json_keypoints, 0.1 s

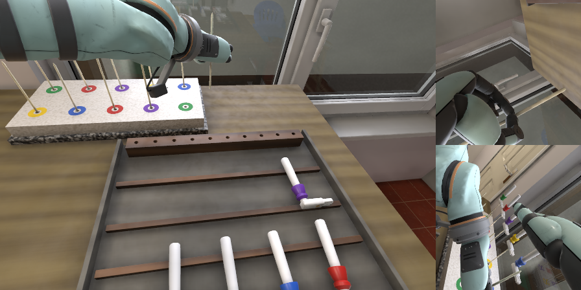R 656 -88 296, 11 21 -97, 46 85 24, 25, tips 46 87 63, 22 121 81, 3 129 86. L 729 -73 187, 88 -5 -48, 5 100 -1, 0, tips 15 -32 90, 16 -44 92, 6 -37 56. Base. Head -9 23. Camera 292 -15 372, 69 -14 -71, -14 -99 6
{"right": {"points": [642.6, -113.7, 412.0, 645.5, -107.2, 290.2, 666.4, -68.9, 301.0], "thumb": [46.4, 87.2, 62.5], "index": [22.1, 121.0, 81.2], "middle": [3.2, 128.5, 86.1]}, "left": {"points": [623.4, -67.7, 244.5, 729.1, -63.4, 187.0, 728.1, -83.4, 187.2], "thumb": [14.7, -31.6, 90.3], "index": [15.8, -43.8, 91.7], "middle": [5.5, -36.9, 56.4]}, "base": [0.0, 0.0, 0.000], "head": [-0.150, 0.398]}

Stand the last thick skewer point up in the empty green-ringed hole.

{"right": {"points": [643.1, -113.1, 411.9, 645.9, -106.7, 290.0, 666.7, -68.5, 300.7], "thumb": [46.9, 87.0, 62.7], "index": [22.0, 120.7, 81.8], "middle": [3.2, 128.1, 86.7]}, "left": {"points": [643.4, -29.7, 231.6, 748.8, -22.0, 174.1, 748.4, -42.0, 174.1], "thumb": [14.9, -34.3, 89.1], "index": [16.1, -41.7, 90.5], "middle": [5.4, -36.9, 56.3]}}
